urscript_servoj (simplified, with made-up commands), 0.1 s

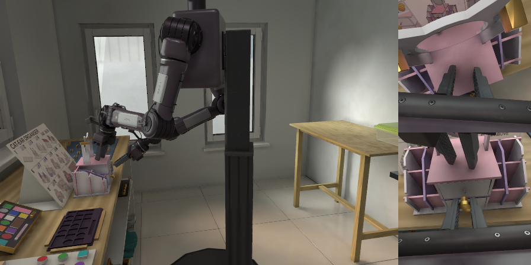R joints -22 0 -28 93 10 -15 -8, 436 0 830, 79 30 -54, 36 -93 0, 18. L joints 12 8 -37 89 -11 -77 45, 503 25 869, 35 -3 -94, -8 -100 0, 29. Torso joints 850. Base. Camera -156 1171 1251, 17 -96 -22, -98 -17 -3
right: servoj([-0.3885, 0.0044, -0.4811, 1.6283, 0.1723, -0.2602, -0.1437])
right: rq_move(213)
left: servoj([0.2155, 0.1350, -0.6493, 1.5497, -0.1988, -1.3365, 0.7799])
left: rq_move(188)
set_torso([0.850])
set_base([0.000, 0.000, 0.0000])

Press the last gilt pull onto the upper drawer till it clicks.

right: servoj([-0.3798, 0.0016, -0.4795, 1.6231, 0.1704, -0.2654, -0.1424])
right: rq_move(255)
left: servoj([0.2157, 0.1348, -0.6492, 1.5233, -0.1991, -1.3166, 0.7782])
